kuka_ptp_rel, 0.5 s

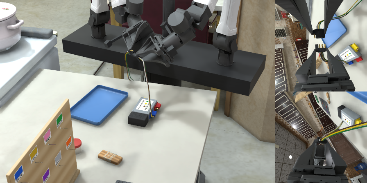R joints 63 7 145 -54 116 -54, 347 32 182, 79 60 -11, -40 38 -83, 32. L joints 16 -9 136 2 61 75, 375 86 189, 53 -65 -54, -41 36 -84, 32. Camera 1589 726 889, -75 -41 -53, -47 88 -2

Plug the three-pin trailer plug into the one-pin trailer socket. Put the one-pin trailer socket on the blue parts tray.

R: PTP_REL {A1 0.00, A2 0.13, A3 -0.42, A4 0.18, A5 0.00, A6 -0.13}
R: GRIP(22.1)
L: PTP_REL {A1 2.57, A2 -4.34, A3 2.06, A4 0.14, A5 5.49, A6 2.03}
L: GRIP(21.9)
